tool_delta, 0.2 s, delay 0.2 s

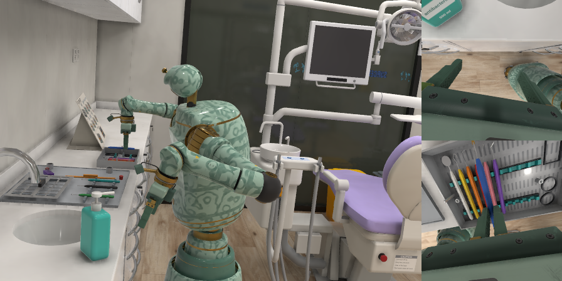R -377 513 2248, 1 100 -1, -9 1 100, 9. L -148 519 1343, -34 94 4, 13 0 99, 110. Base. Camera 600, 2 19 98, 100 -9 0

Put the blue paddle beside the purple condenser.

R497544528499500500491 L500500500 B500500500
